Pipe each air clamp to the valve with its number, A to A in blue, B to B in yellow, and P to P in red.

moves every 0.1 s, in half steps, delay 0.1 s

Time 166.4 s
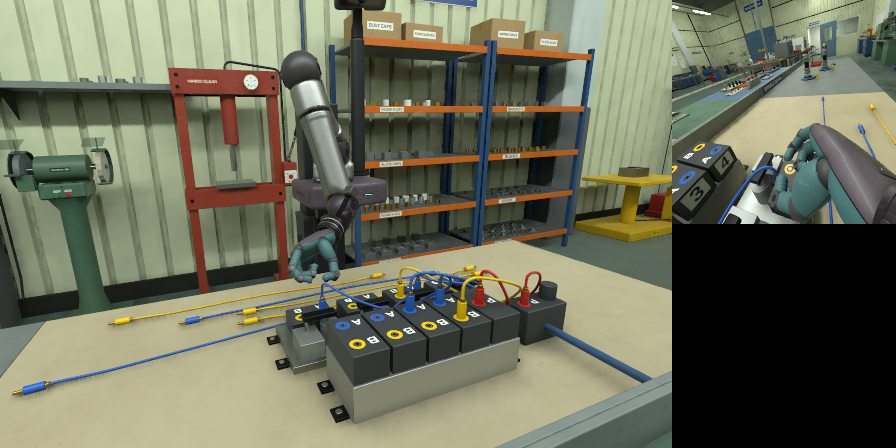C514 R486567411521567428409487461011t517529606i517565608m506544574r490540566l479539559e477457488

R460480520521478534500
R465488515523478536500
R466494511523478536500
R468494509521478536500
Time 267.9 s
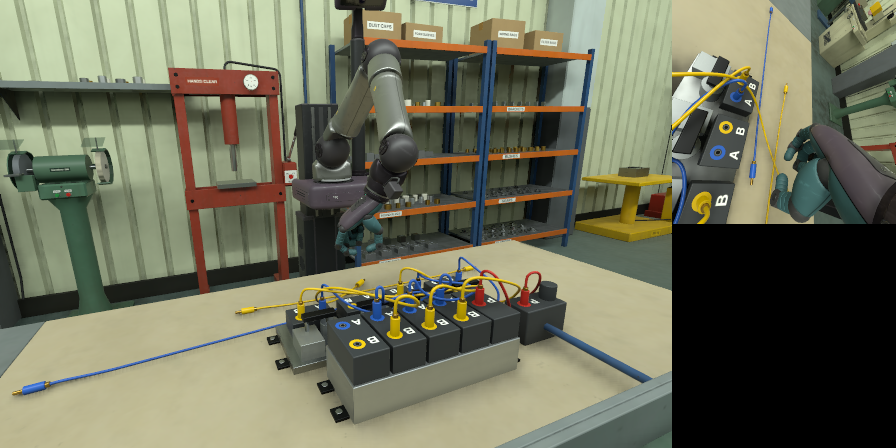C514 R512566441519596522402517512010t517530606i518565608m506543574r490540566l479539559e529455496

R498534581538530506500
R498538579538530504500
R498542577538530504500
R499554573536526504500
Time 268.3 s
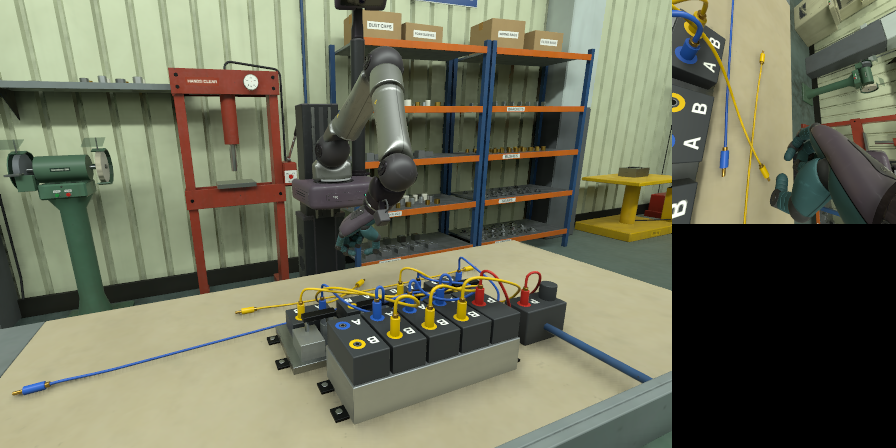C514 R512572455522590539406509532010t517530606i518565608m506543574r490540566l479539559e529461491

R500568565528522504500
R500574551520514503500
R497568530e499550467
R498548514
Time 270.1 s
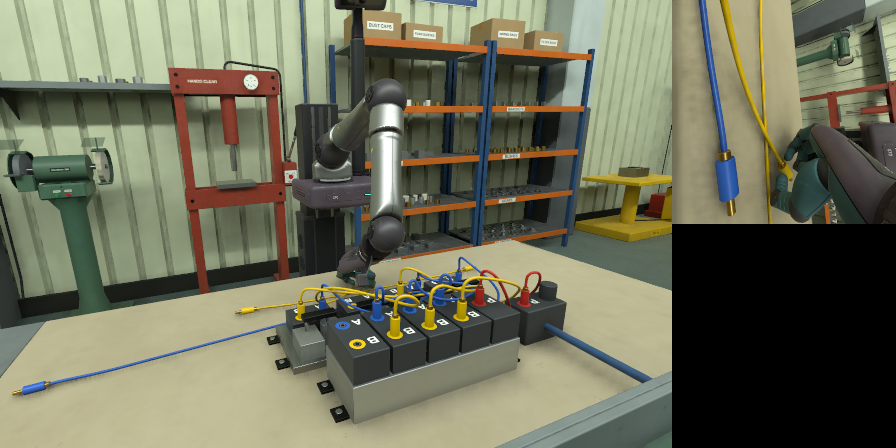C514 R512597466527584548413500550010t517530606i518565607m506543574r490540566l479539559e530480480

hold
Rt500504501i500496501
hold
hold
R500504502t501502500i501495500
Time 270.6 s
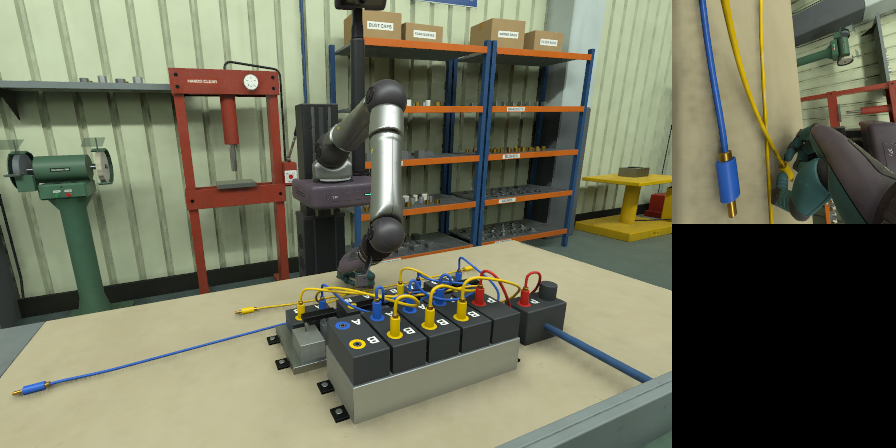C514 R512597466527584548413499550005t517533607i518562608m506543574r490540566l479539559e530480480

Rt501502500
Ri501495501
Rt501503498i501496498
R500504502500500498500t503515491i503485491m500500497r500501498l500500498
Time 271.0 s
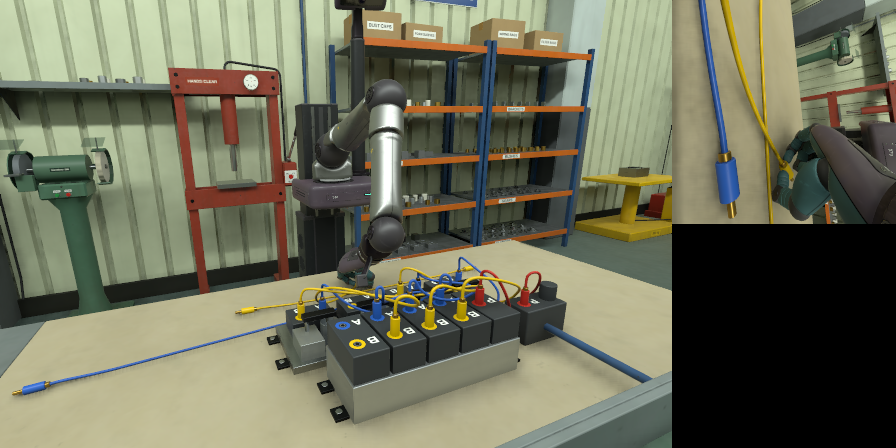C514 R511597466527584548413500550002t517534606i519559607m506543574r490540566l479539559e530480480

Rt504526482i505477482r500500497
Rt505529478i506474479m500500497r500500497l501500497
Ri507473479m500500497r500500497
Rt505529477m500500497r500500497l501501498
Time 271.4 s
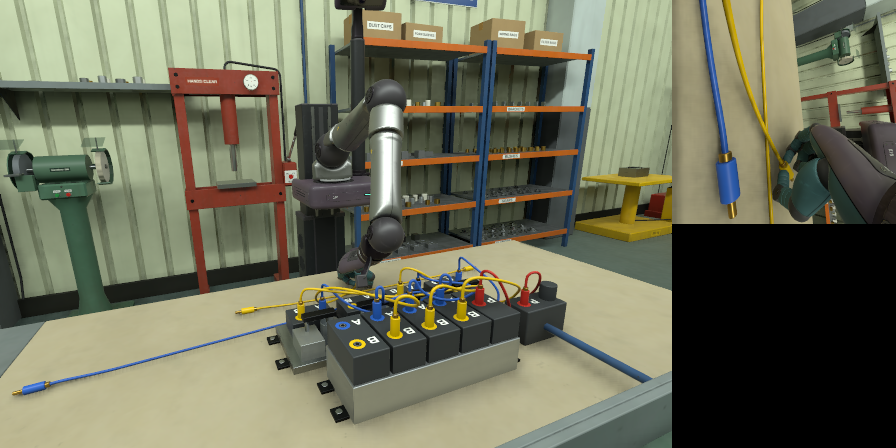C514 R512597466527584548413500550001t517535606i519559607m506543571r490540563l479539557e529480480

R500502502i506472478m500500497r500500497l501501498
Ri507472478m500500497r500500497l500500498
Ri507472477m500500497l500500498
R500498502m500500497r500501497l500500498
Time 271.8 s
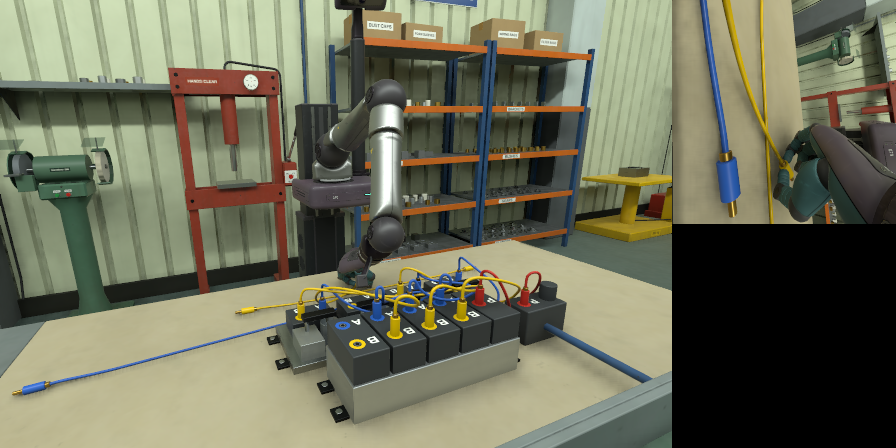C514 R512597466527584548413500550001t517536606i518560607m506543567r490540560l479540554e529480480

R500492502
R499482504m500501498l500501498
R500468502t504525480i506474480m500501498r499501498
R500452502496498499500t504522484i505477484m500500497l500501498
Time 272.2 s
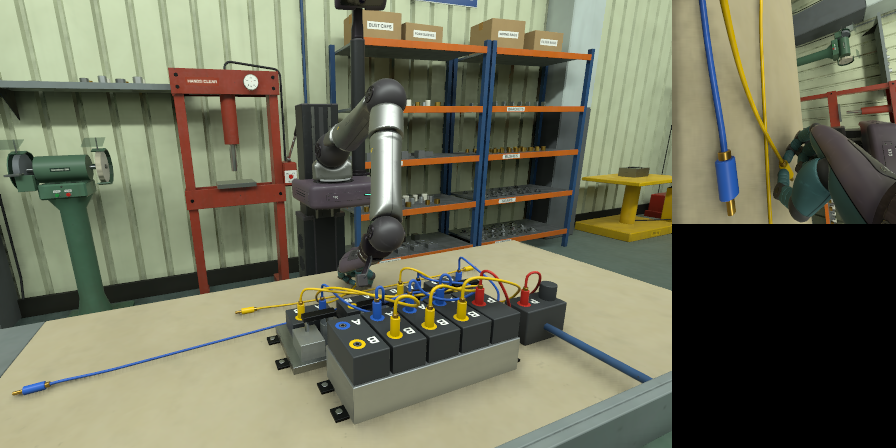C514 R512595466528583548413500550001t517536606i518560607m506544564r490541557l479541552e529478481

R500438500492496499500t503518487i504480487m500501497r500501498l500501498
R502432498484490500500t502514491i503484491
R507430497474484498500t502513491i503485491r500502499
R511434496466480499500
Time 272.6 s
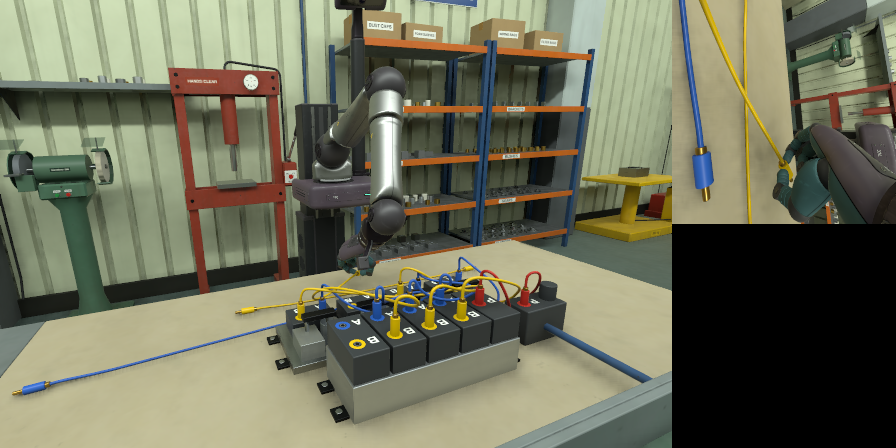C514 R512586465526586544412503547002t518535606i519559608m506545561r490542555l478542550e530467487

R515438494462478498500m500500501r499501500l500500501
R515440492462478498500
R518442489464478498500
R518444487470482499500
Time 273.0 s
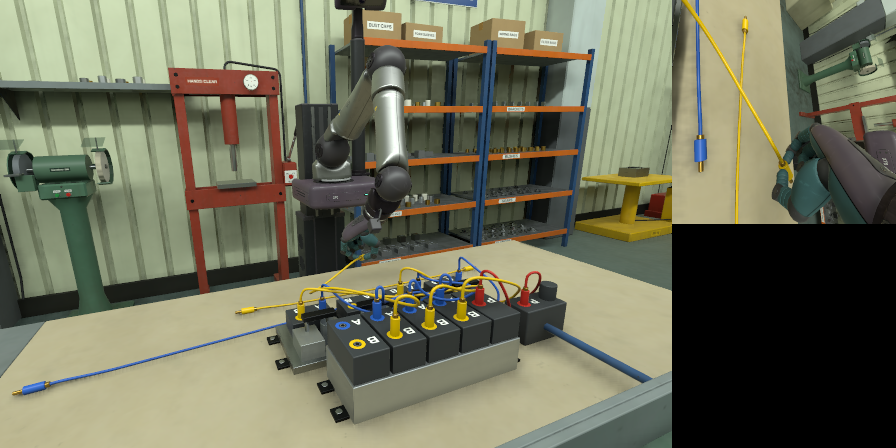C514 R515576463523593527407513534002t518535606i518558607m506545562r490543555l478542550e532453500

R520448489476486500500
R513462492486492500500
hold
hold
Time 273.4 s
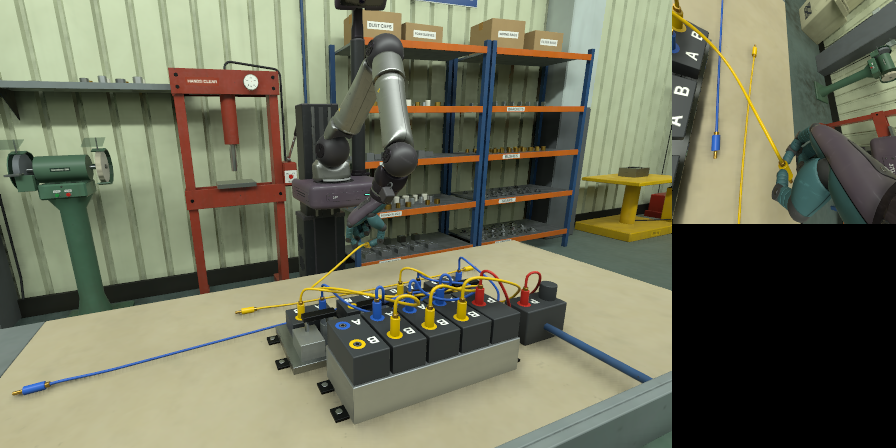C514 R518568461521596517405517524002t518535606i518558607m506545562r489543555l478542550e532447508

hold
hold
R499476494498498500500
R496448485496498499500
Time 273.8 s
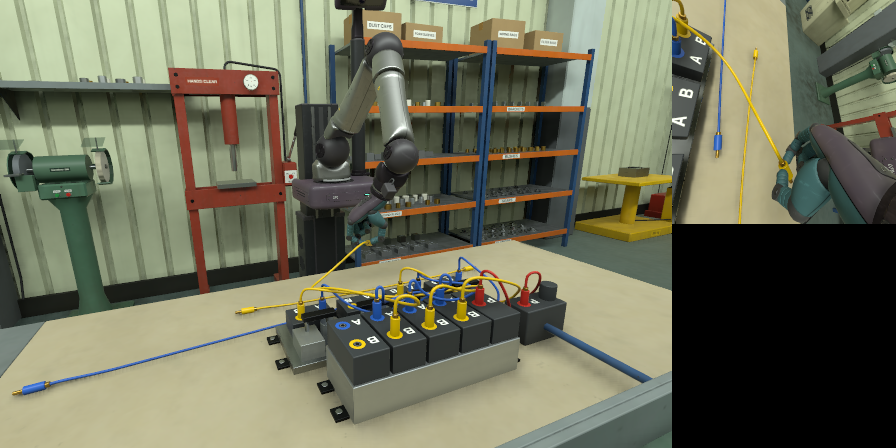C514 R518567461521596516404517524002t518535606i518558607m506545562r489543555l478542550e532447508

R496416473488494498500
R493394467482490499500t500514492m500500501r500500501
R494378463476486500500
R492372460474486500500
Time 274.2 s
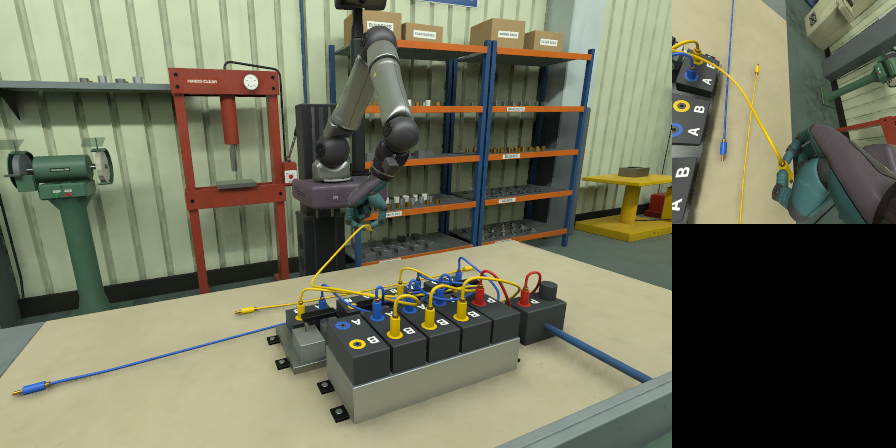C514 R517551455521597509404519518002t517535606i518558608m506545562r490543556l478542551e527439517

R492370458472486500500
R492370458472486500500
R494370459471484502500
R497370457471484502500
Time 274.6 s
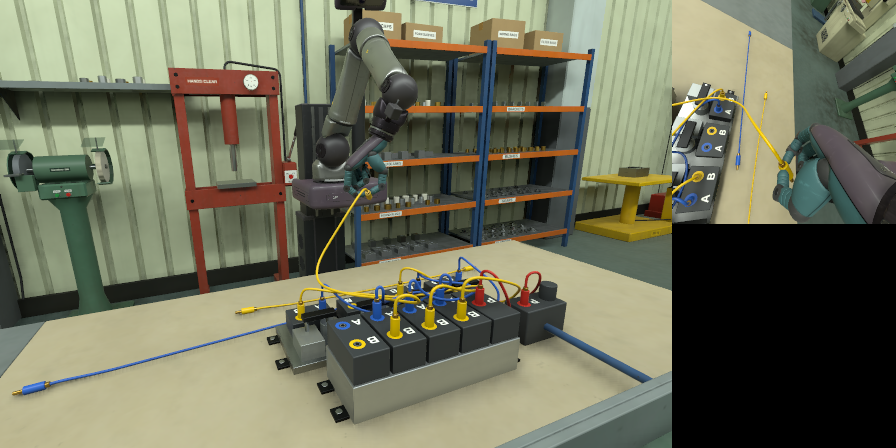C514 R516529447521598495402521506002t517535606i518558608m506545563r490543556l478542551e520432528

R507374455471484502500
R522380449472486500500
R549396445472486500500
R574414443472484500500
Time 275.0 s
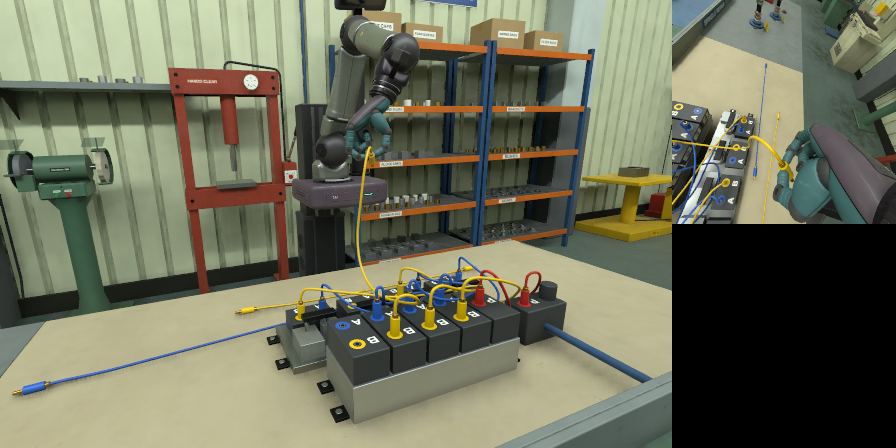C514 R519509438522596481402521494002t517535606i518558608m506545563r490543556l478542551e515429535

R598442444472484500500
R614464447472484500500
R621482450470484499500t502516491i503484490
R625492451470484499500t502514492i503485491
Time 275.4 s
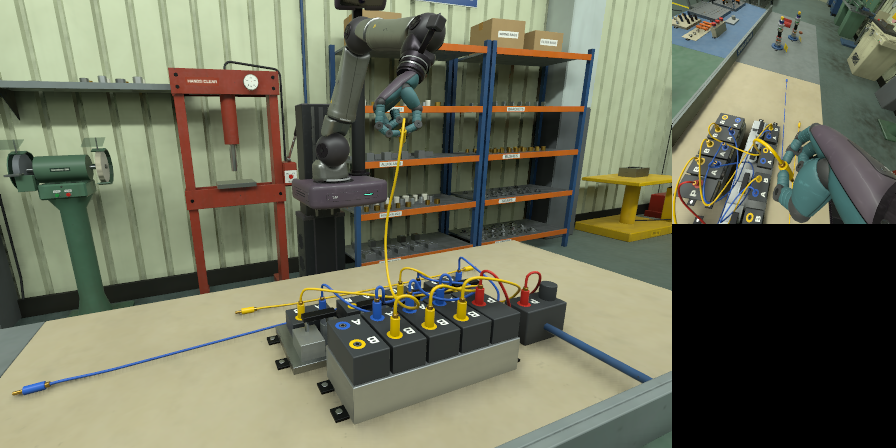C514 R537501428524592468403519482002t517535606i519558608m506545563r490543556l478542551e521431533

R625502453470484499500t502516491i503484490e552526478
R625512455472484500500
R616534457472484500500
R603560463472484500500t503519489i504482487
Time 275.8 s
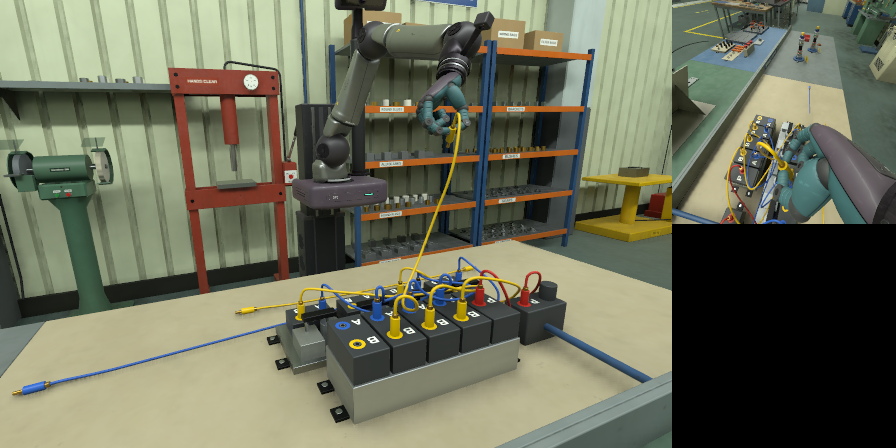C514 R559503420527585456406514470002t517535606i519558608m506545563r490543556l478542551e530436530

R572592477470484499500t503522486i504479484
R542614490470484497500t504525483i505477482
R510630504470484497500t505528480i507475479
R488636510472484500500t506530477i507473476
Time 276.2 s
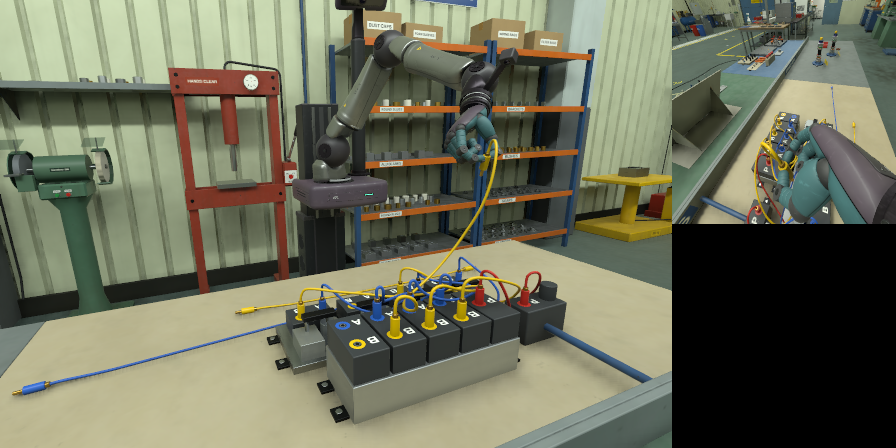C514 R569520416532577444409509460002t517535606i519558608m506545563r490543556l478542551e541442530

R475640518472486500500e615578544
R470638526474486500500e649624570
R468626534474486500500i507472475e665670597
R468612539474486500500e655708609
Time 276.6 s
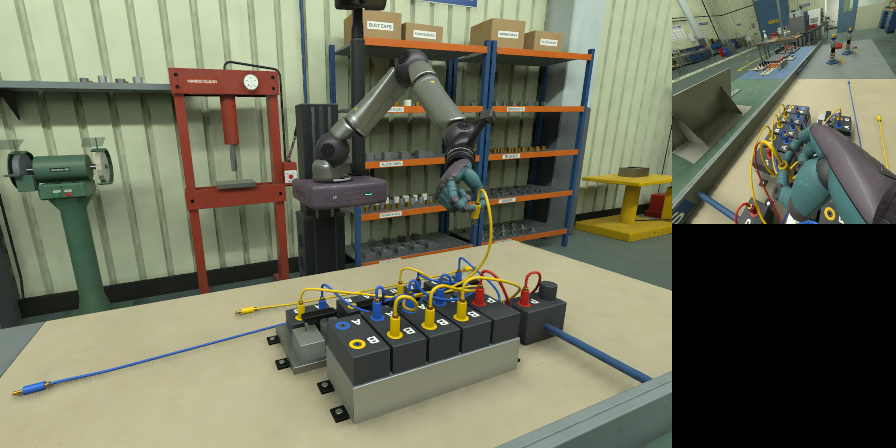C514 R566543419537568436413502451002t518535607i518559608m506545563r490543556l478542551e563460539

R464600547474486500500i507473476
R461596555474486498500t503526480i506475479m500500499r500501499
R461594557478488499500t502522484i505478483m500501497r500501498l500501498
R466592551484492500500t501518488i504481487
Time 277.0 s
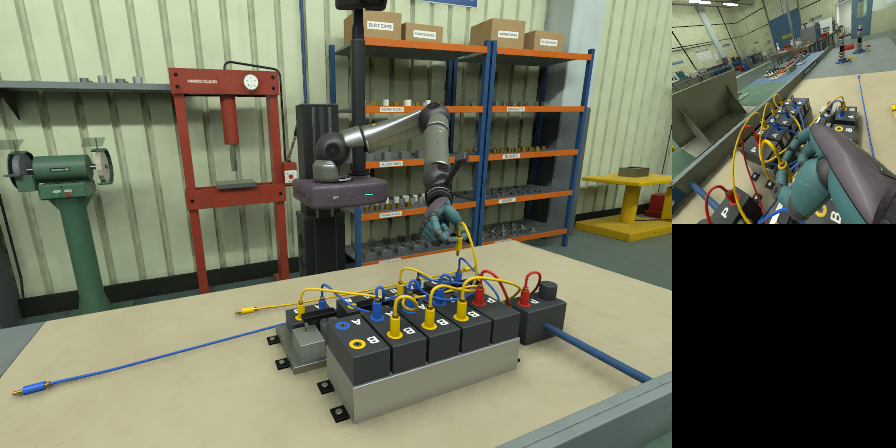C514 R560560427542558430417495445002t518535607i519558608m506546561r490544555l478542550e581499558

R472584536t500514491i503485490m500500499e503634547
R482572522m500499501l501500501e497586522
R490550511e497544506
R495528503500500500500m500500502r500500501l501499501e498524500
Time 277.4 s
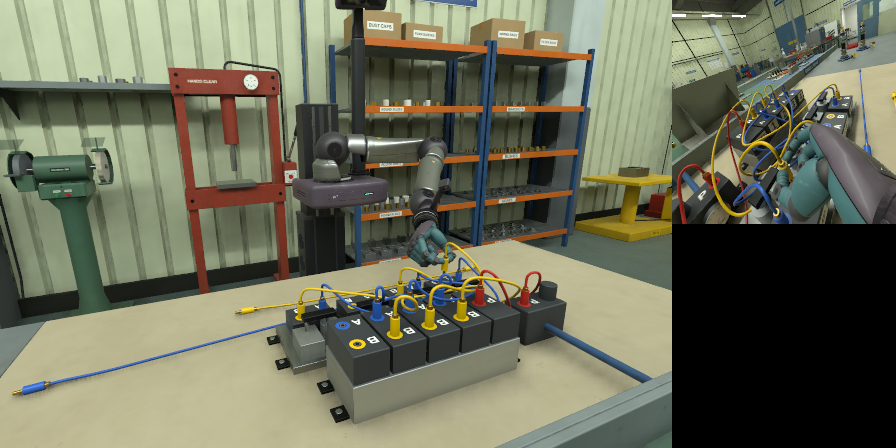C514 R557573432544555429418493444002t517535606i519558608m506545561r490544554l478543550e581518564

Re500506500
hold
R498500502
hold
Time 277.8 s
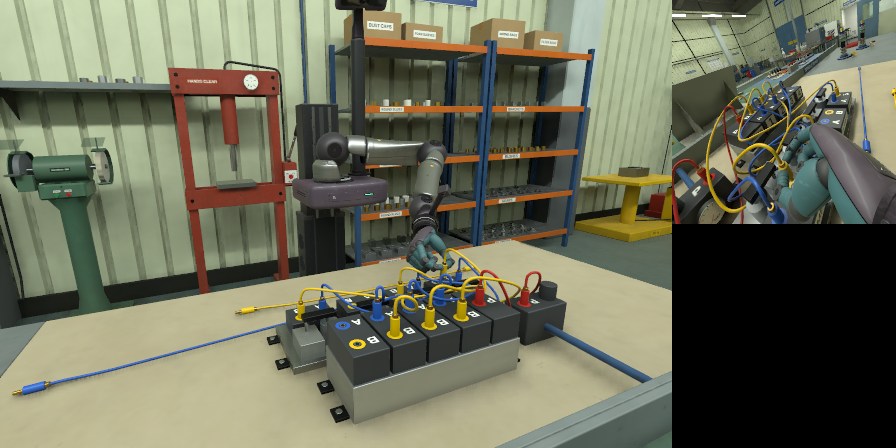C514 R557574432543555429418493444002t517535606i519558608m506546562r490544555l478542550e581519564

R498500502
R498506502499504492500
R496512501500506486500e501498494
R496516501500506486500e501500494
R496514501e501502496
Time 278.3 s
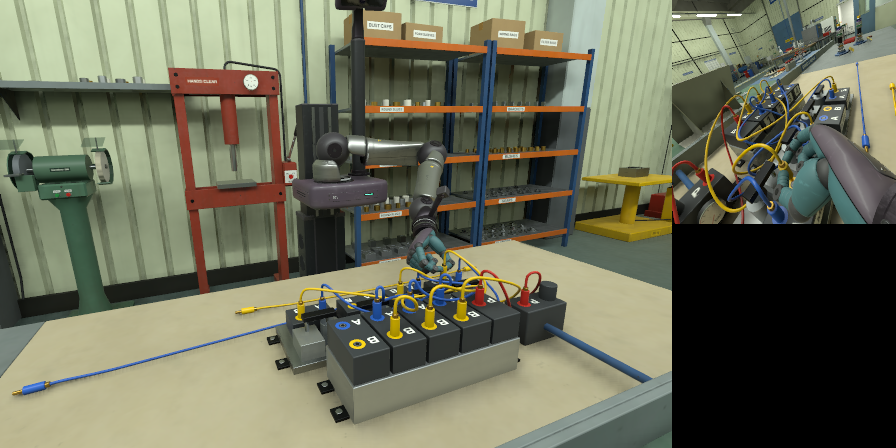C514 R557576432545553428416497446002t517535606i519558608m506546562r490544555l478542550e581519563

R498514502e500504498
R498512502e500506500
Re500504500
hold
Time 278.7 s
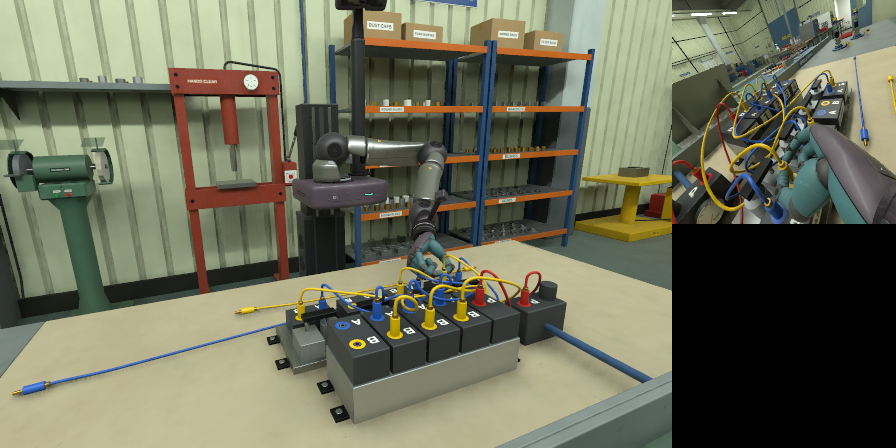C514 R557578432545552428416498446002t517535606i519558608m506546562r490544555l478542550e581520563

Rt502517490i503483488l500500501
Rt503521487i504480485
Rt504523485i505478483
Rt504526482i505476480
R496502499502502500500t505530477i507473475
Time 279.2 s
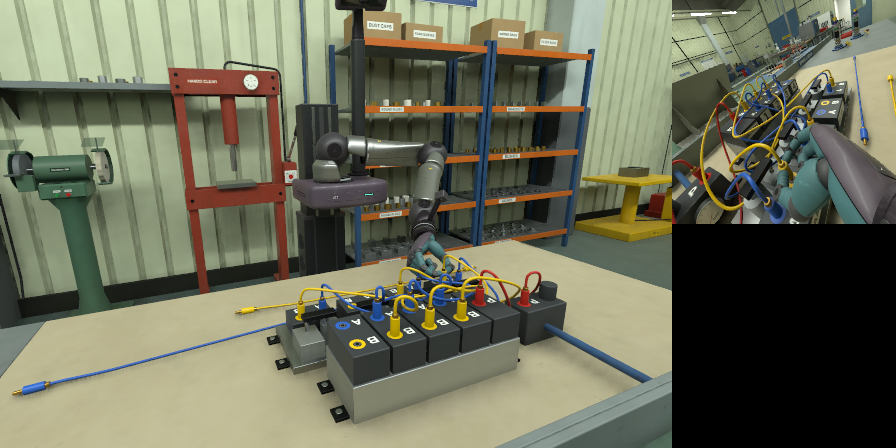C514 R557578432545552428416498446002t517535606i519558608m506546562r490544555l478542551e581520563

R498504502508504499500
R498504502512504500500
R498506502e505454479
R500506502e502476490
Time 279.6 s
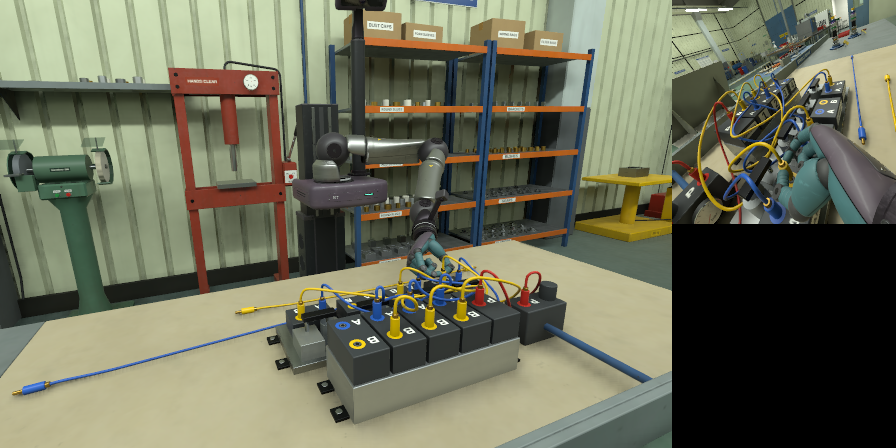C514 R557578432544555429415501448002t517535607i519559608m506546562r490544555l478542551e582513560

R499510504
R499512504
R499514504
R500514502
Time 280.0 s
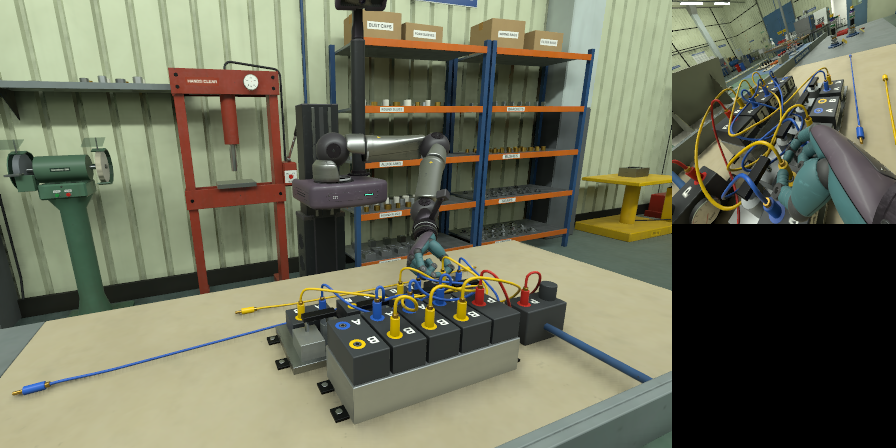C514 R557579432543556430415501448002t519536606i518560607m506546562r490544555l478542551e582513559

R502512502t502527478
R502510502
R502510502e500502500
Re500500498
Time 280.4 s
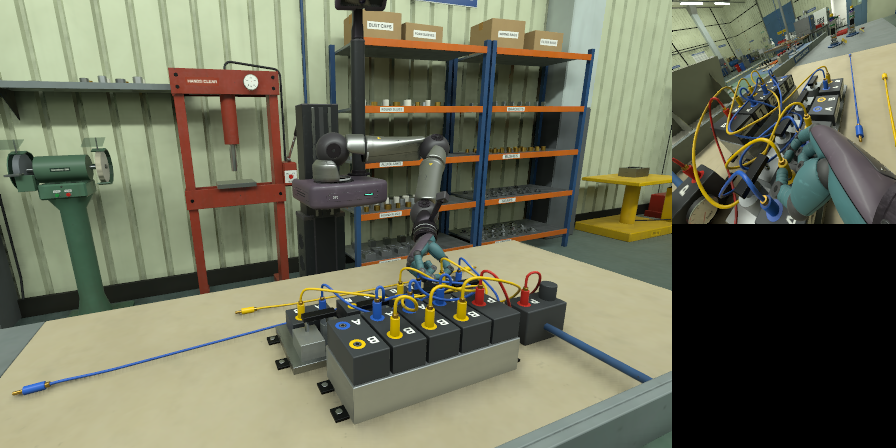C514 R557580433543556429414501448001t519537606i518560607m506546562r490544555l478542551e582514559

hold
hold
hold
R502504502t501521485i505476483
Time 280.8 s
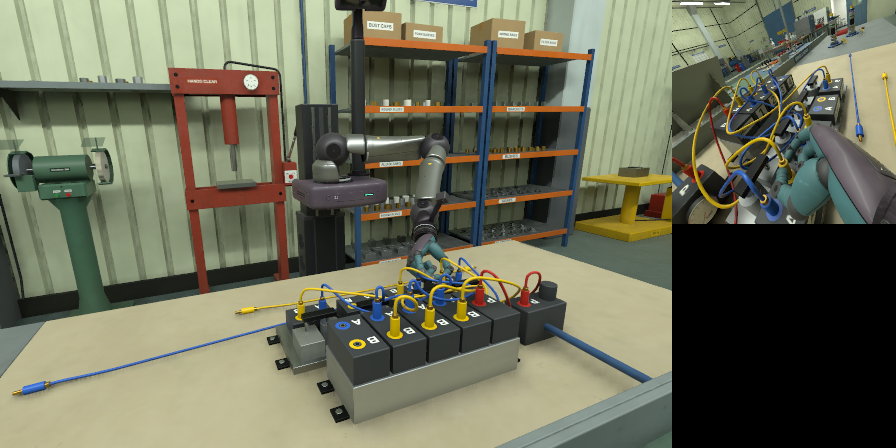C514 R557580433543556429415501448001t520537606i518560607m506546562r490544555l478542551e582513559

R502500502t500508496i502490496
R502498502t500499500i500501500
Rt500497500i499503500
R500492500t500496500i499504500
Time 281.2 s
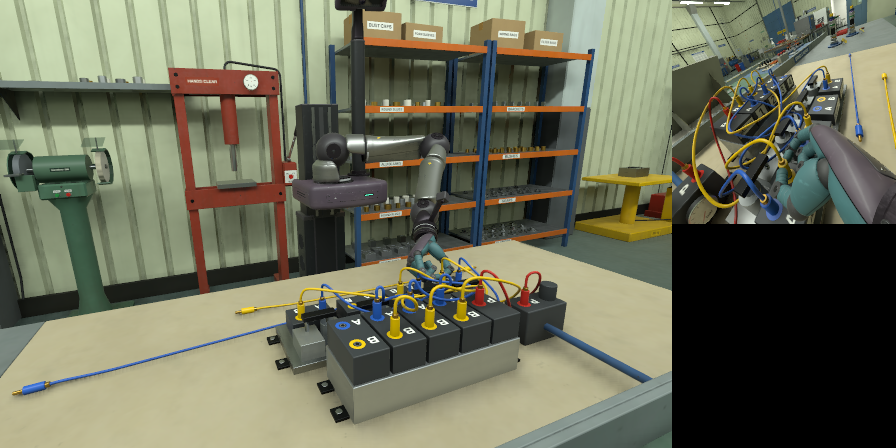C514 R557580433543556430415501448002t520536606i519561607m506546562r490544555l478542551e582513559

R496484497498500500500
R494476497493502509500
R494472497489502517500t499497500i500499500m500499505r500499502l500500502
R498478500489500517500i500499500m500498507r500497504l501498505
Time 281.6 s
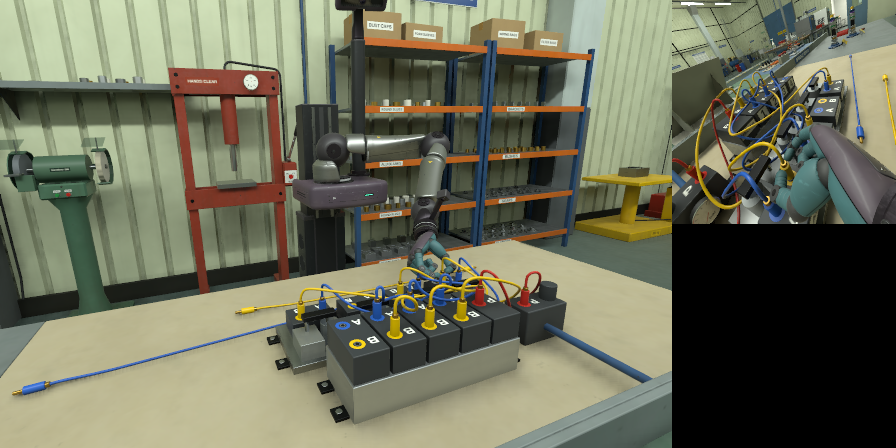C514 R557578432542556428414498448007t519532606i518564607m506546562r490544556l478542551e582514561

Rt499498500m500498507r500499505l501497506
Rt499500500m500499507r500497504l501499503
Ri500501500r500499506l500500502
Rl500500502
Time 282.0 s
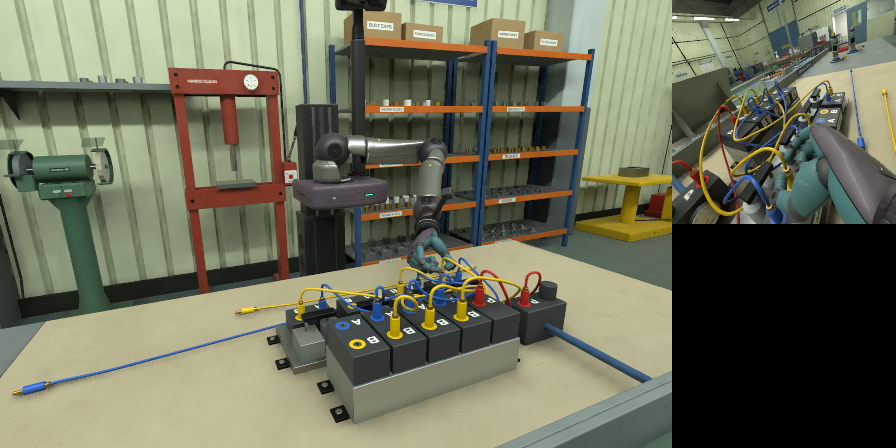C514 R557575432539556426415491448008t518530606i518563607m506543572r490540561l478540556e582518563

hold
R498500502t499504500i500496500m500500501r500500502l501499502
hold
R496500501t500504500i500495500
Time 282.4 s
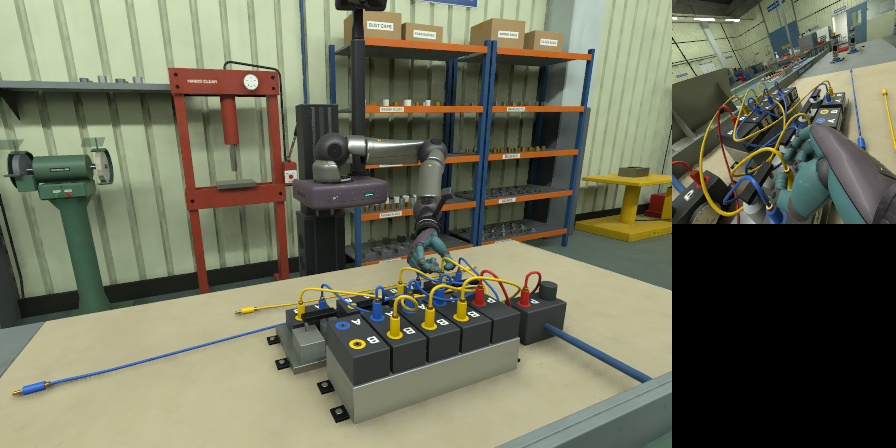C514 R557576432539556426415491448005t517532606i518562608m506543574r490540566l478539559e582518564

R496500501i500496500l500500501
R496502501
R496504501t500497500i500499500
R498510502t500504498i501494497m500500499r500500499l500500499
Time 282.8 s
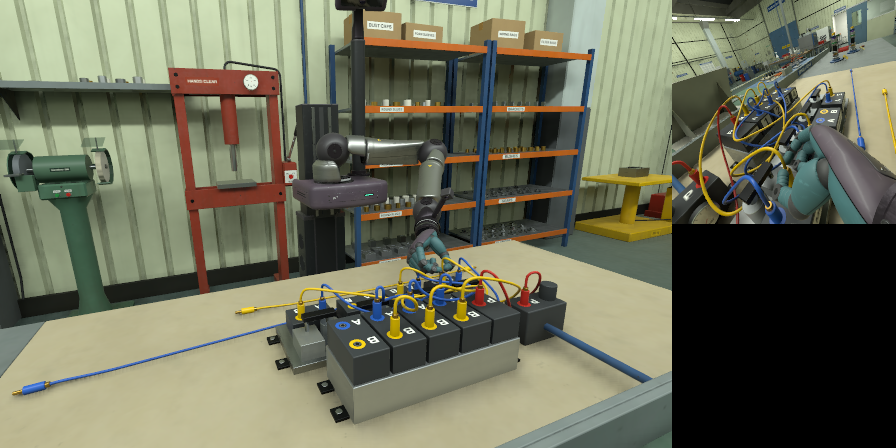C514 R557576432539556426415491448000t518535606i518558608m506543574r490540566l478539560e582518564

R500516502t501511494i502488493m500500497r500500497l501500497
R500522502t502518490i504483489
R502526500t501515492i503486491m500500497r500500497l501501497
R504532501t500513494i503487493m500500497r500500497l501501497
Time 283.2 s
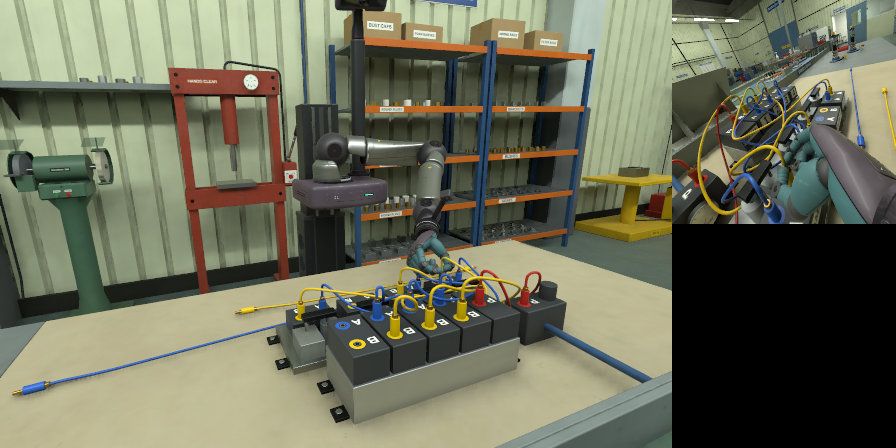C514 R556577432539555426415491449000t520538604i519555606m507543571r490540564l479539557e581520564

R506538501t499511495i502488494m500500497r500500497
R506542501t499510496i502488495m500500497r500500497l500500498
Rm500500497r500500497l500500498
Rt498510496i501487495m500500497l500500498
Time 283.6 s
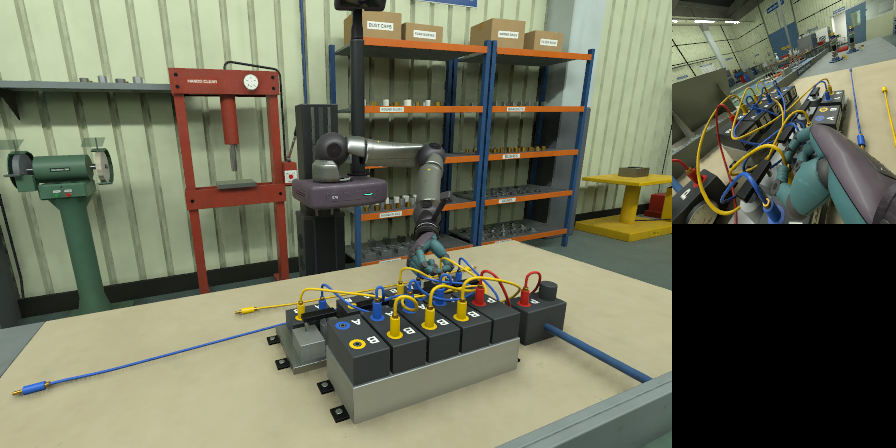C514 R557578432539554426415491449000t521539603i520556605m507543567r490540560l479540554e581522564

Rt499511495m500500497r500501498l500501498
Rt499512495i502486494r500501498
Rm500501498l500501499
Ri502485494r500501499l500501499
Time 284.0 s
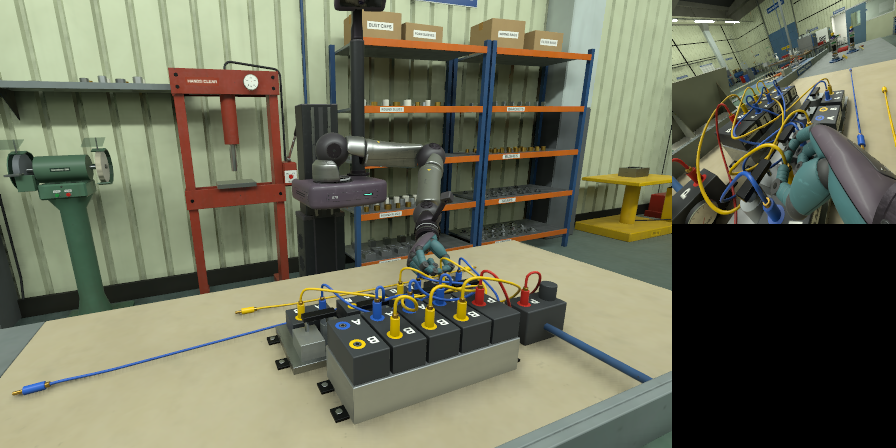C514 R557578432538555426415491449000t521539602i520556604m507543564r490541557l479541552e581522564

Rt499513495m500501499
R506538501t499513494m500501499r499501499
R508538499r499501499
R510536500
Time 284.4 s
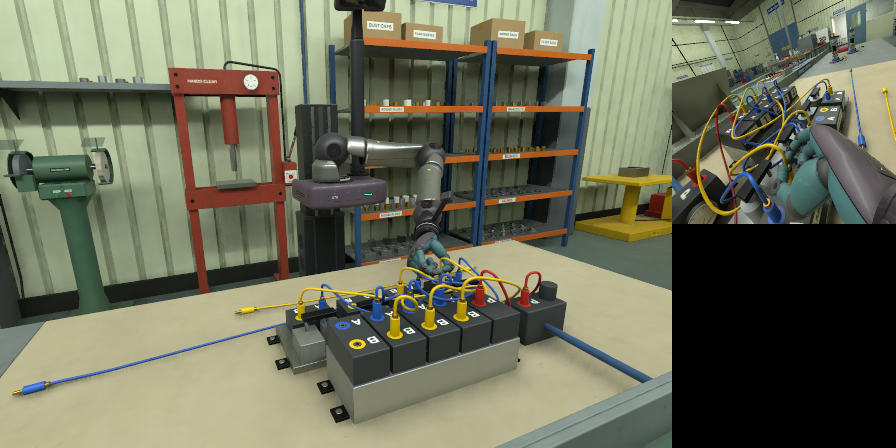C514 R557578432538555426415490449000t521539602i519556604m507545563r490542556l478542551e581522563

Rr500502499
hold
R504530501
Rt499511495
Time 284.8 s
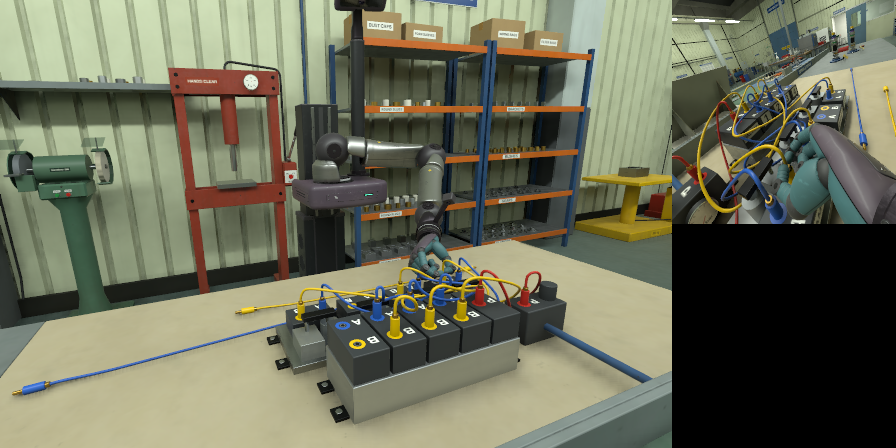C514 R558579431538555426415490449000t521539603i519556605m507545562r490543556l478542551e581522563

Ri503486494
hold
R501522504t499509497i502488496m500500501r500499501l500500501
R497512506t498501500i501496499m500499505r500498503
R495502505t497493504i499505502m500499506r500497508l500499504
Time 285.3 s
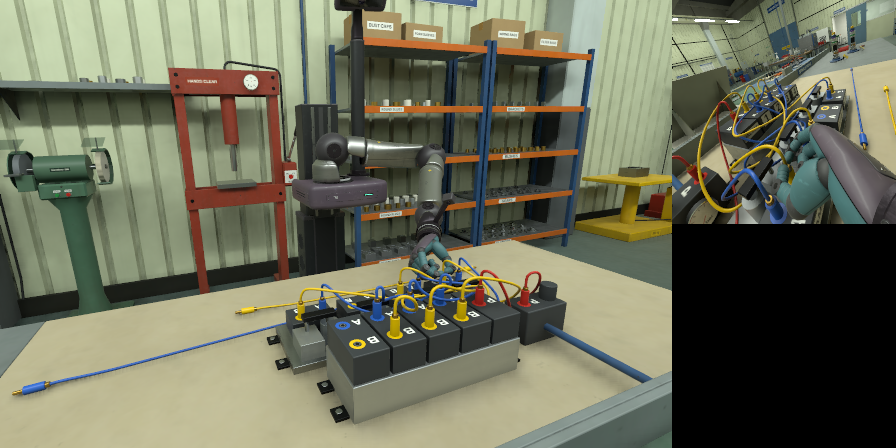C514 R558579432538555426415491449000t521539603i520556605m507545564r490542557l478542552e581522563

R493496505t497490503i499508502m500498508r500499505l501498505
R491492505t497490503i498509503m500499507r500499503
R493488503i497508503m500500505r500500502
R493478505t499496501i499502501l500500502
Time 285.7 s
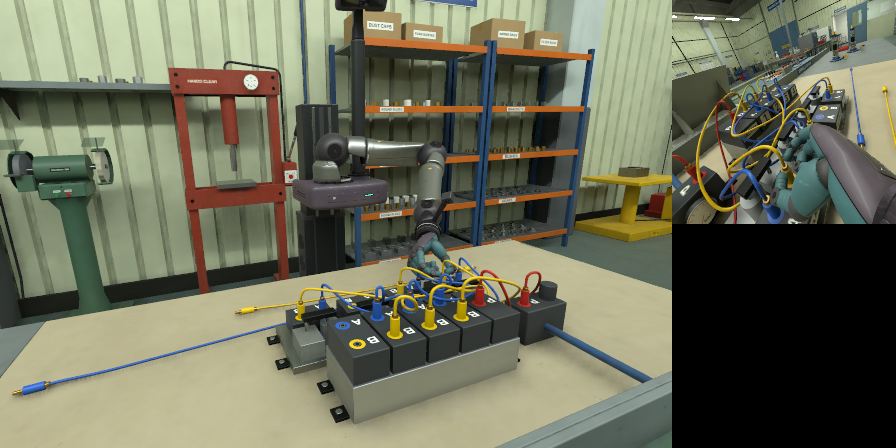C514 R557578432539556427415491448011t517529607i518566608m507543573r490540563l479540556e581520564

R490460515t500499500r500500502
R476442523506502503500t500501499i500498499r500500502l500500502
R459426528515502508500r500500502
R439430527528502513500t500501500
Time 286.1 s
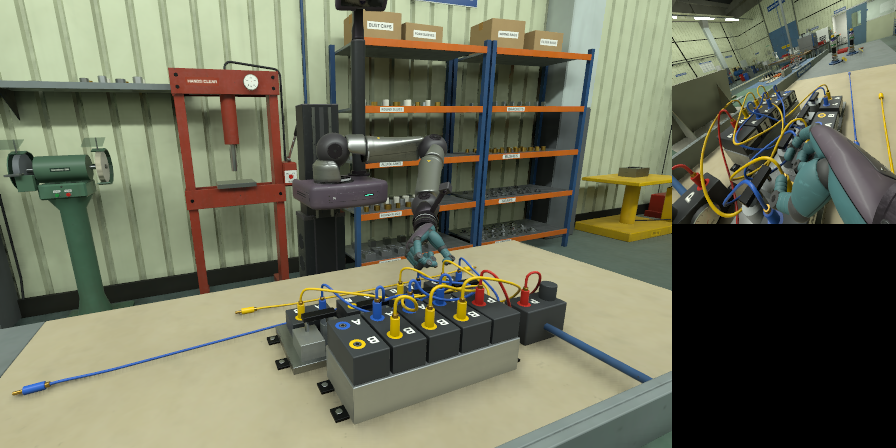C514 R554570435537558428415491449011t517528606i517565608m507543574r490540565l478540559e582508564

R424446518536504516500l500499501
R415464511542504519500
R412480504543504521500
R413490501545504521500l501500500
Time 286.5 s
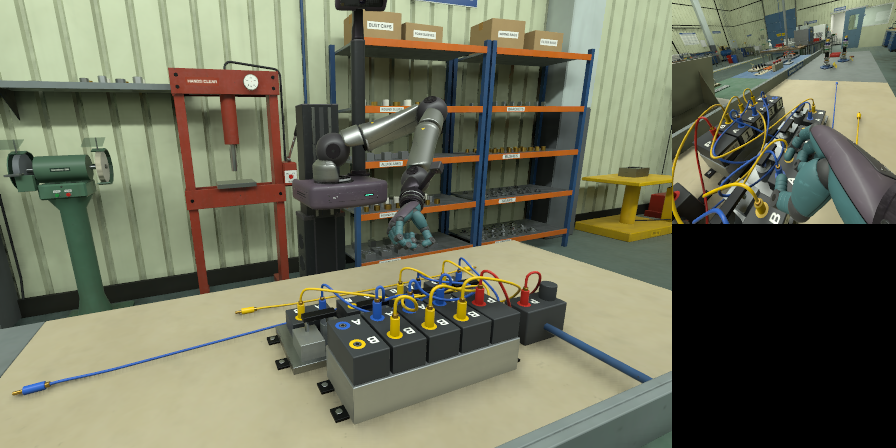C514 R541563438529576442414494449010t517529607i518565608m507543574r490540566l478539560e575477551

R412498496545504521500
R412504494543504521500
R412508492544504519500
R414514493544504519500
